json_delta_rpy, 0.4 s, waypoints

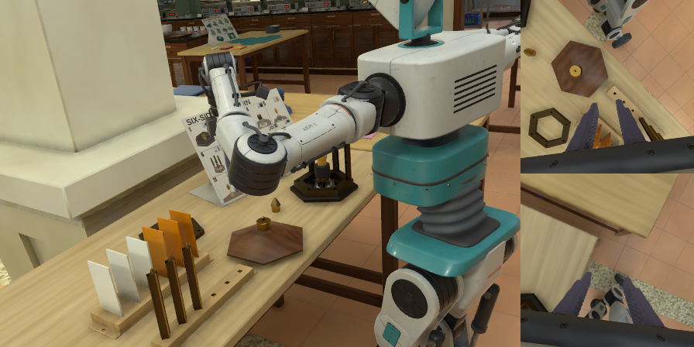R 330 -360 973, 0 0 -100, -85 -53 0, 62. L 255 425 1058, 1 -1 -100, -94 35 -1, 34. Base. Camera -614 1001 1502, 74 -55 -38, -63 -77 -11

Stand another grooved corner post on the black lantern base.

{"right": {"position": {"x": 0.1, "y": 0.2, "z": -0.1}, "rotation": {"roll": -0.1, "pitch": 0.0, "yaw": 0.0}}, "left": {"position": {"x": -34.3, "y": 110.3, "z": 3.1}, "rotation": {"roll": 0.6, "pitch": 0.2, "yaw": 28.0}}, "base": {"forward": 0.2, "left": 0.0, "turn_left": 0.0}}
